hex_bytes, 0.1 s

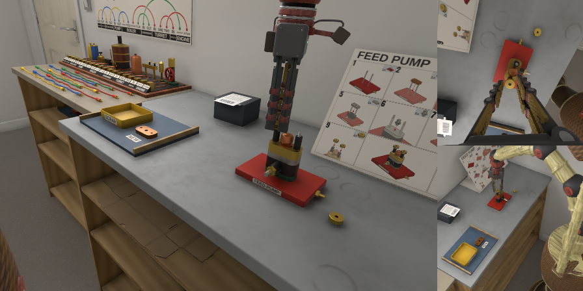R 137 191 524, 0 100 0, -35 0 -94, 32. Camera 1194, 3 45 89, 100 -6 0

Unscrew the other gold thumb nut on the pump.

8048088048027FEAA3C1B
